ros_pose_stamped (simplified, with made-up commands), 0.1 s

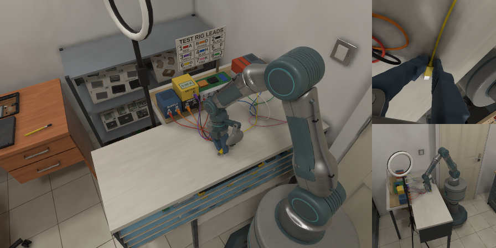R 414 73 12, -25 -8 -96, -90 -35 26, 15. Base. Camera -95 472 873, 63 -27 -73, -45 -89 -6
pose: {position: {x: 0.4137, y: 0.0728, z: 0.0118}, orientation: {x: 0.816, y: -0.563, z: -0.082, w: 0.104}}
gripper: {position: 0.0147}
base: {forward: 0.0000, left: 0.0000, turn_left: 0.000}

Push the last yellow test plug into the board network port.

pose: {position: {x: 0.4122, y: 0.0717, z: 0.0196}, orientation: {x: 0.815, y: -0.563, z: -0.085, w: 0.105}}
gripper: {position: 0.0003}
base: {forward: -0.0001, left: 0.0000, turn_left: 0.000}
